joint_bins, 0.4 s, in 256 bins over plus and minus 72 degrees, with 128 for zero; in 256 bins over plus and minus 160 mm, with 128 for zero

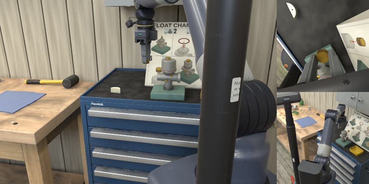R joints 3 43 53 -1 83 -48, 618 -34 139, 0 -1 -100, 70 -71 1, 25. Torso joints 551. Base. Camera -320 378 366, 87 -35 -34, -38 -93 -2

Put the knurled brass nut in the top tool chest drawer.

125 141 125 129 117 194 0 128 128 128 128
